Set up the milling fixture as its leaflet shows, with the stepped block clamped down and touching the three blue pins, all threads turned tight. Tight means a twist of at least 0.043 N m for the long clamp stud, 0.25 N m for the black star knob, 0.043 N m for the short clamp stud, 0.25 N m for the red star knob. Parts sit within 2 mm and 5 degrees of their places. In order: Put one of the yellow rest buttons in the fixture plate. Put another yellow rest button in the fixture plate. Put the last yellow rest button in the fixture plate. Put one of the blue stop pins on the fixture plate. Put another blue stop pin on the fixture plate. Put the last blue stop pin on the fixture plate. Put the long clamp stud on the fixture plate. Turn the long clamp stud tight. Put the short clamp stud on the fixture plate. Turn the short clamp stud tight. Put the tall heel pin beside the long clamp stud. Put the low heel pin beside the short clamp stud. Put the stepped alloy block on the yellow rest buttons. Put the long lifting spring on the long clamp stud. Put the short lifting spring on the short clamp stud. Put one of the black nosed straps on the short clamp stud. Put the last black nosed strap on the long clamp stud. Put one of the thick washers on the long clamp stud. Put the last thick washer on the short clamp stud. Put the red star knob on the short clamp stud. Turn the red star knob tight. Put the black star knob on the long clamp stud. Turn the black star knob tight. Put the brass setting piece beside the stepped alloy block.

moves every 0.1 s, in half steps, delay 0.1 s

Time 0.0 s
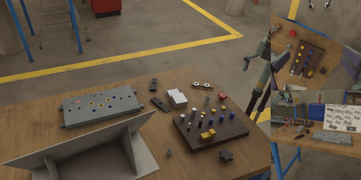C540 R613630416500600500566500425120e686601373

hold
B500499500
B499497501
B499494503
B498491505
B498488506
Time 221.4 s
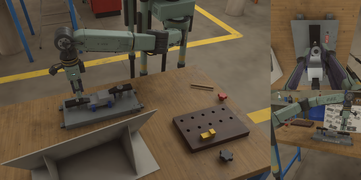C540 R433653427500600501470500595025e518611456

hold
hold
hold
R501508497
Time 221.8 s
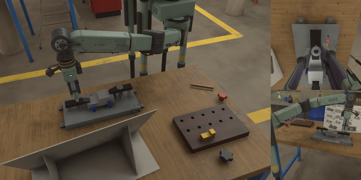C540 R432653426501600500469500595025e514612458

R499518498
R499522498
R499520498
R502518499
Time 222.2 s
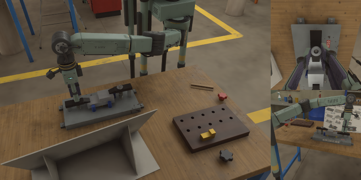C540 R432656426500600500469500595025e514614457

R502520499
R500512500
hold
R500500500
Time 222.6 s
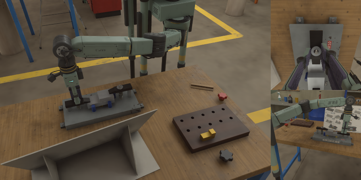C540 R432660426501600500469500595025e515615456

hold
R500500500500500500515
hold
hold
hold
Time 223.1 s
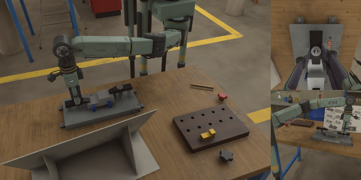C540 R432660426501600500469500595032e515615456

R502498499
R506480499
R516462502
R548458505501498502500
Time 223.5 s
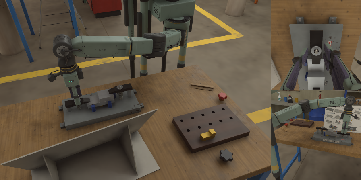C540 R432658426501600500469500595040e515614456

R583468509500496500500
R607476509500496500500
R613482513500496500523
R612486511502496499500
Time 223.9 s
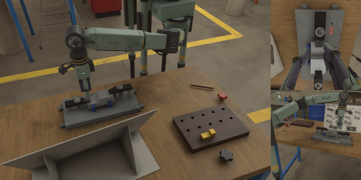C540 R447651428500600499467501595040e532609453

R614488510502496499500
R614490510502496499500
R612492511502496499500
R617496512504496498500
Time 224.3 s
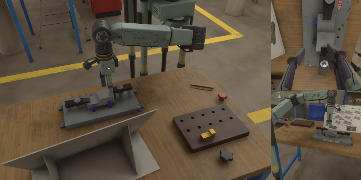C540 R469649430499600499465501594061e556605452

R615502512504496498500
R615510512501496497500
R613518513501496497500
R612520511502496499500
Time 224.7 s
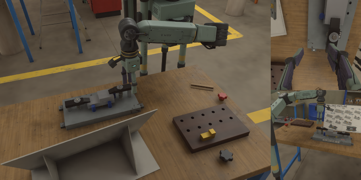C540 R493649433499600499462500593063e579605457

R612522511502496499500
R614522510502496499500
R615522512502496499500
R614520510502496499500
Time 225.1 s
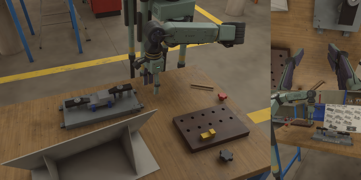C540 R516653435499600499460500591063e600609466

R612520511501496497500e581534560
R612520511501496497500
R610522510502496499500
R610520512502496499500e564502590
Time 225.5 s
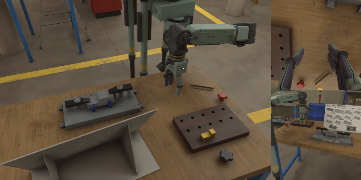C540 R539657438500600499457500590063e617616479

R612520511502496499500e560500596
R610520512499496498500e552514588
R612522511500496500500e546526584
R610520510502496499500e535500589
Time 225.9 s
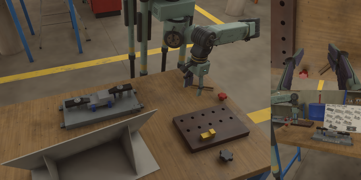C540 R562661440500600500454500589063e630619498

R612520511501494497500e528496588
R606518512e523508577
R599520511500496500500
R578514507
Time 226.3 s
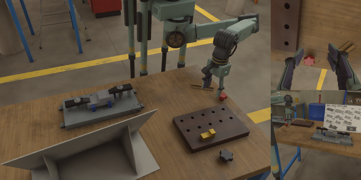C540 R584666443500600500452500588063e636621515

R551508506
R525504502
hold
hold
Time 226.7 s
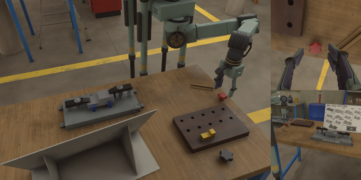C540 R596668444499600500451500587063e639624522

hold
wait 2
R498500501
hold
hold
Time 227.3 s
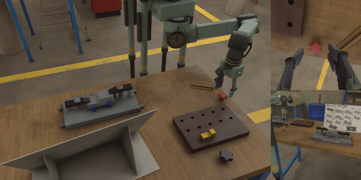C540 R596668444500600500451500587063e638624522

hold
R499516498
R499532498
R500540500
R500532500
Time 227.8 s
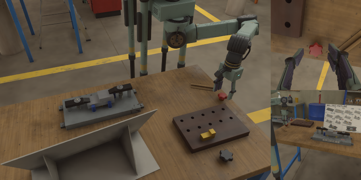C540 R596672444500600500451500587063e639626522

R500520500
hold
hold
R500498500500500500466
hold
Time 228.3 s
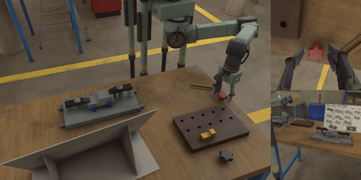C540 R596675444500600500451500587063e639628522

R500500500
hold
hold
hold
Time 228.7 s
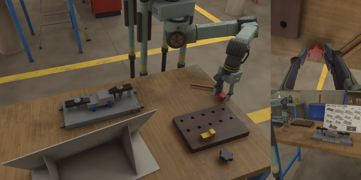C540 R596675444500600500451500587041e639628522

hold
hold
hold
hold
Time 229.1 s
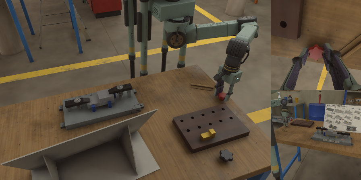C540 R596675444500600500451500587040e639628522

R496480500500498500500
R484460498500492500500
R454452494499478498500
R420460492500464500500
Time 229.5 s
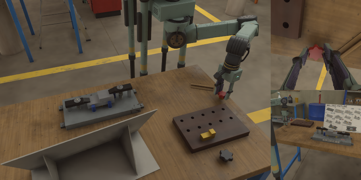C540 R595671444500600500449500586040e639625522

R397470489500454500500
R390478490500450500500
R390482490500450500500
R390482490501450502500e460468426
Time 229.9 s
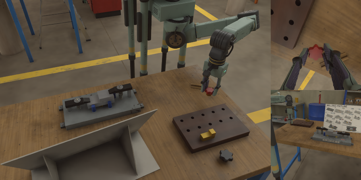C540 R576665442501600500426501567040e633614510

R390482488499450503500e457482418
R390482488499450503500e454492416
R388480489498450501500e445494411
R388480489500450500500e441504408
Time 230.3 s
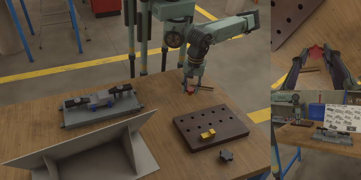C540 R553661439500600500407500537040e624609494

R388480489500450500500e430494413
R390482488501450502500e427496419
R389482491498448501500e420490428
R390482490498450501500e417498432
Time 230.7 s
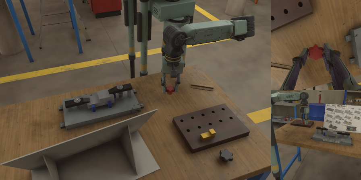C540 R530657437501600501400501501040e610608476

R390482488498450501500e411494437
R390480488499450503500e407504439
R388480489498448501500e401494450
R390482488498448501500e398486462
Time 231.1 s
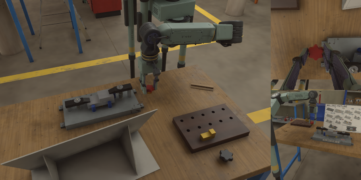C540 R507653434500600500406500466040e591607462

R388482489498448501500e394496464
R388482489499450503500e392500469
R390486488501450502500e393492482
R388490489498448501500e389484492
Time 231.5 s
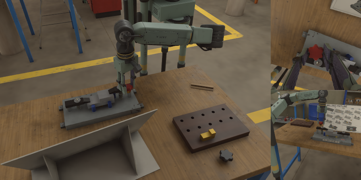C540 R484649432501600500424501435040e570606454

R386496490498448501500
R388502489498450501500
R389504486498450501500
R387504487496448502500
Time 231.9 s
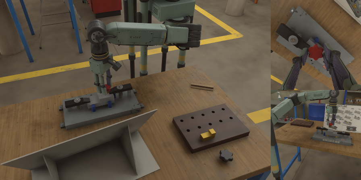C540 R461648429501600501452501412040e546604453

R392504489496450502500
R398506488499454503500
R423506490499466503500
R448504492498476501500
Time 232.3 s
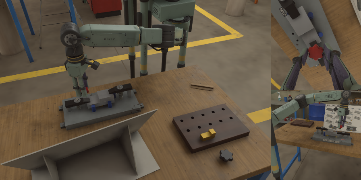C540 R439649427501600501485501401040e521606457

R476502495
R494502496498496501500
R501500497
hold
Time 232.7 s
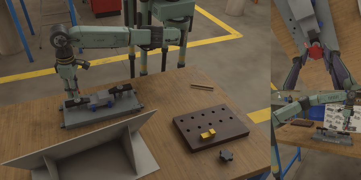C540 R432650426500600500496500400040e513608460

hold
hold
R502508499
R502514499
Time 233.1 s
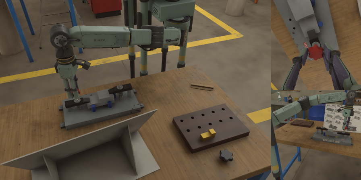C540 R432650426500600500496500400040e513608460

R502516499
R499512498
R500510500
R500508500
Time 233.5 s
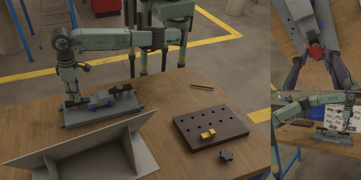C540 R432653426500600500496500400040e514609459

R500506500
hold
hold
R500502500500534500500
R499502498500570500500
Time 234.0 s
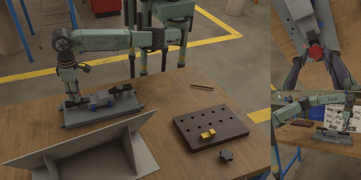C540 R432654426500600500496500400040e514609459

R499502498500598500500
R499502498500612500500
R499502498500620500500
R499502498500622500500
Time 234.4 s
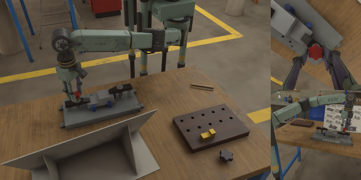C540 R432654426500600500439500421040e514611458

R499502498500620500500
R497502499500622500500
R497502499500624500500
R497502499500622500500
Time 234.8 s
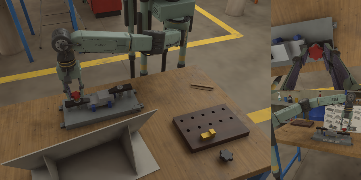C540 R432654426500600500400500496040e514613457

R497502499500622500500
R497502499500622500500
R498502501500622500500
R498502501500624500500
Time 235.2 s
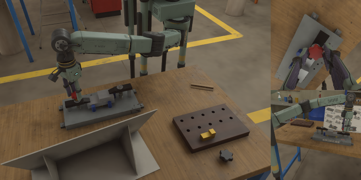C540 R432654426500600500431500573040e514615457

R498502501500624500500
R498502501500620500500
R498502501500622500500
R498502501500622500500
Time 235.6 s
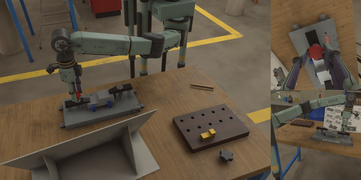C540 R432654426500600500511500599040e513616457

R499502503500624500500
R501502502500622500500
R500502500500624500500
R500502500500622500500
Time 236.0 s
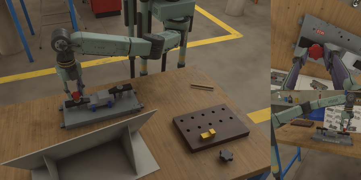C540 R432654426500600500583500555040e513617456

R500502500500622500500
R500502500500622500500
R500502500500622500500
R500502500500618500500
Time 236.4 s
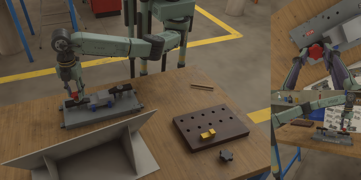C540 R432654426500600500596500472040e513618456

R500502500500598500500
R500502500500578500500
R500502500500542500500
hold
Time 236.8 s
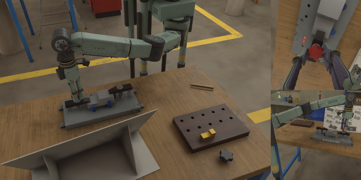C540 R432654426500600500554500416040e513619456

R500502500500502500500
hold
R500502500500500500510
R500502500500500500509
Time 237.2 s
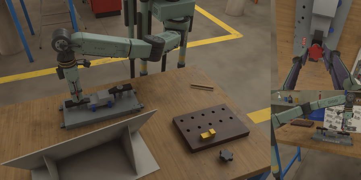C540 R432654426500600500548500412040e513619456

hold
hold
R500500500500494500500
R500498500500466500500
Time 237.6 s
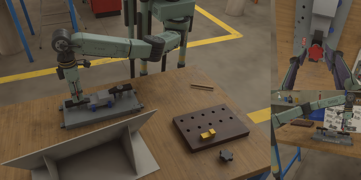C540 R432654426500600500548500413049e513619456

R500496500500434500500
R500496500500406500500
R498500501500390500500
R498500501500380500500
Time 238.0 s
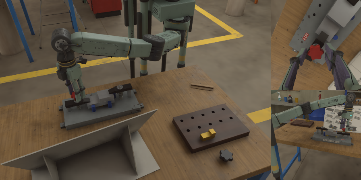C540 R432654426500600500585500448049e513618456

R498500501500380500500
R500500500500380500500
R500500500500380500500
R500500500498382501500
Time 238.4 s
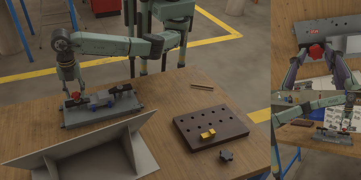C540 R432654426501600500596499529049e513617456

R497500499498378501500
R497500499500380500500
R499500498500382500500
R500500500500382500500
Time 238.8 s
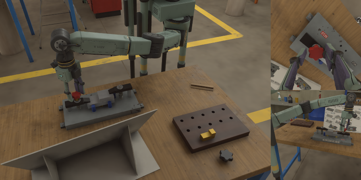C540 R431654426500600500540500592049e513616457

R502500499500382500500
R501500497500380500500
R499500498498380501500e502500499
R500500500498378501500
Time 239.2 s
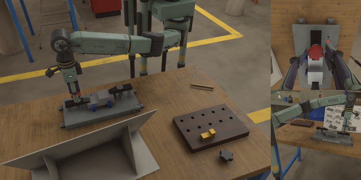C540 R432654426500600500458500591049e513615457

R502500499500380500500
R502498499500382500500
R500500500500380500500
R500500500500380500500
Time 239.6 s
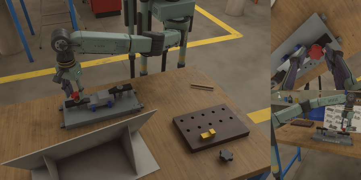C540 R432654426500600500404500528049e514614457

R502500499500378500500
R502500499500378500500
R501500502500386500500
R500500500500402500500
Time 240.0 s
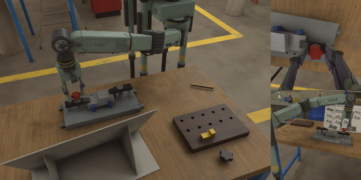C540 R432654426500600500416500445049e514612458

R501500502500426500480
R500500500500458500500
R500500500500484500500
hold
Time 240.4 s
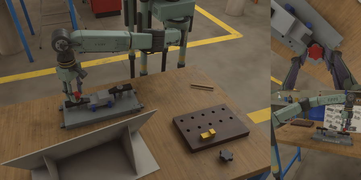C540 R432654426500600500448500414041e514611458

hold
hold
R500500500500506500500
R499500498500534500500
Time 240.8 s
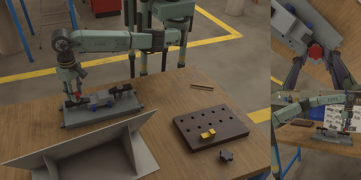C540 R432654426500600500449500414040e514611458

R499500498500568500500
R499500498500596500500
R497500499500614500500
R497500499500620500500
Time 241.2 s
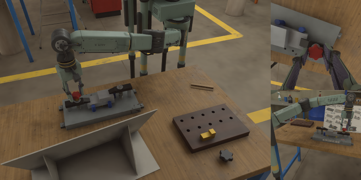C540 R432654426500600500413500450040e514612458

R497500499500622500500
R498500501500622500500
R498500501500624500500
R498500501500622500500
